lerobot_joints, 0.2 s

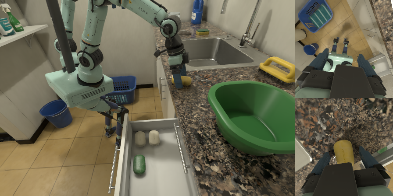R joints 62 3 -6 95 3 45 -3, 115 -641 930, 10 -24 -97, -93 -37 0, 94. L joints -57 24 -12 55 -16 108 39, 297 -20 1176, 0 0 -100, 0 -100 0, 94. Torso joints 268. Camera -360 -902 1264, 53 56 -64, 68 -73 -7
{"right_j1.pos": 62.3, "right_j2.pos": 2.8, "right_j3.pos": -6.2, "right_j4.pos": 95.2, "right_j5.pos": 2.8, "right_j6.pos": 45.1, "right_j7.pos": -3.3, "right_grip.pos": 100, "left_j1.pos": -56.6, "left_j2.pos": 24.3, "left_j3.pos": -12.5, "left_j4.pos": 55.3, "left_j5.pos": -16.2, "left_j6.pos": 108.0, "left_j7.pos": 39.2, "left_grip.pos": 100, "t1.pos": 267.7}

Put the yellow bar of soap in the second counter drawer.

{"right_j1.pos": 62.3, "right_j2.pos": 2.8, "right_j3.pos": -6.2, "right_j4.pos": 95.2, "right_j5.pos": 2.8, "right_j6.pos": 45.1, "right_j7.pos": -3.3, "right_grip.pos": 57, "left_j1.pos": -56.6, "left_j2.pos": 24.3, "left_j3.pos": -12.5, "left_j4.pos": 55.3, "left_j5.pos": -16.2, "left_j6.pos": 108.0, "left_j7.pos": 39.2, "left_grip.pos": 100, "t1.pos": 267.7}
